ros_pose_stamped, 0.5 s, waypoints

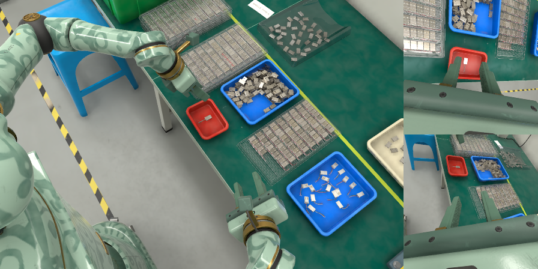R 497 -87 178, 42 75 -51, 86 -14 50, 38. L 562 196 122, 45 -30 -84, -13 -95 28, 35. Camera 285 -210 915, 24 34 -91, 83 -55 1
right_pose: {position: {x: 0.4973, y: -0.0875, z: 0.1781}, orientation: {x: -0.582, y: -0.646, z: -0.482, w: 0.108}}
right_gripper: {position: 0.0385}
left_pose: {position: {x: 0.5625, y: 0.1962, z: 0.1216}, orientation: {x: 0.958, y: -0.030, z: 0.240, w: 0.152}}
left_gripper: {position: 0.0351}

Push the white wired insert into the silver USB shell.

right_pose: {position: {x: 0.4974, y: -0.0875, z: 0.1781}, orientation: {x: -0.582, y: -0.646, z: -0.482, w: 0.108}}
left_pose: {position: {x: 0.5589, y: 0.2050, z: 0.1349}, orientation: {x: 0.933, y: -0.029, z: 0.304, w: 0.191}}
